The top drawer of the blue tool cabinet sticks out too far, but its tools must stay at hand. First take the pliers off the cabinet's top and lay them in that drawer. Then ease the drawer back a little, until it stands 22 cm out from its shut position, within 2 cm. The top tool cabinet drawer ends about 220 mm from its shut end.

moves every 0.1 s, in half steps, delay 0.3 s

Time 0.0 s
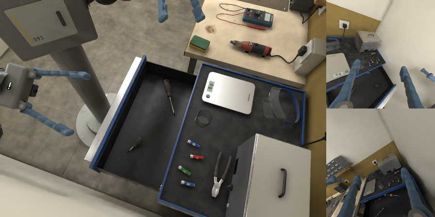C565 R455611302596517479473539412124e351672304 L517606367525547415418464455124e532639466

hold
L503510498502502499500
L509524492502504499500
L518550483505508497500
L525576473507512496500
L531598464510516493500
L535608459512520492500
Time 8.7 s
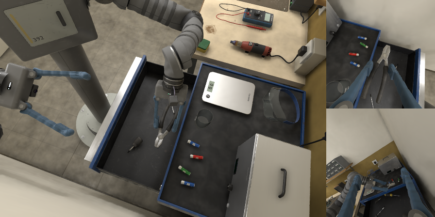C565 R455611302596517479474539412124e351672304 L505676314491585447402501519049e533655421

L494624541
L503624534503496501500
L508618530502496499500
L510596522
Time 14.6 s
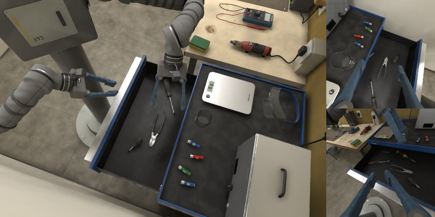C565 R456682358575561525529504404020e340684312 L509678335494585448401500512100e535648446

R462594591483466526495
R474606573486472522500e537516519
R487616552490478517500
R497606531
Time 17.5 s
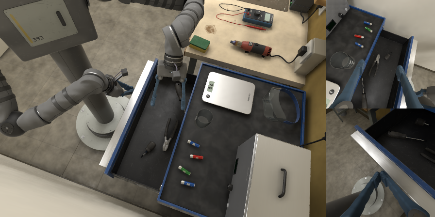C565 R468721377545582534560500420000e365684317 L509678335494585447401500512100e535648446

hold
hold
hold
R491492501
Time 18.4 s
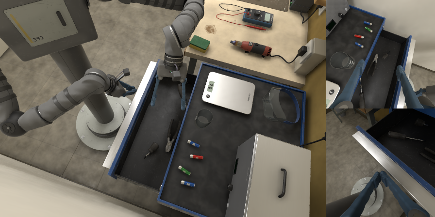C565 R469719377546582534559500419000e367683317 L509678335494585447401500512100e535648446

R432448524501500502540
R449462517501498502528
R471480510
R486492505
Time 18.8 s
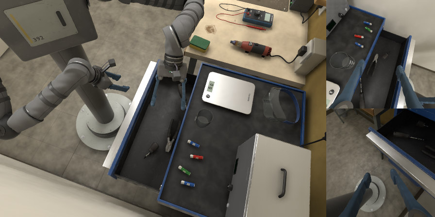C565 R455709381547582533559499419075e361681314 L509678335494585447401500512100e535648446

hold
hold
hold
hold
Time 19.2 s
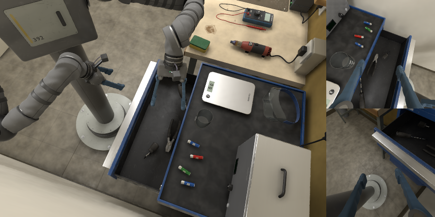C565 R450706383546582534559500420090e359680312 L509678335494585447401500512100e535648446

hold
hold
hold
hold
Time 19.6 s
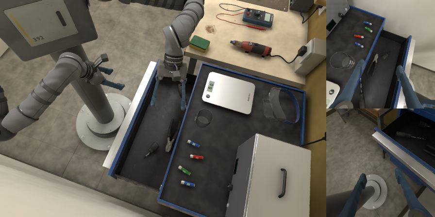C565 R450706383546582534560500420090e359680311 L509678335494585447401500512100e535648446

hold
hold
hold
hold
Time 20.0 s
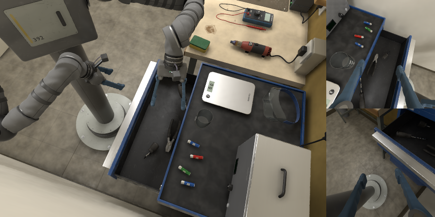C565 R450706383546582534560500420090e359680311 L509678335494585447401500512100e535648446

done
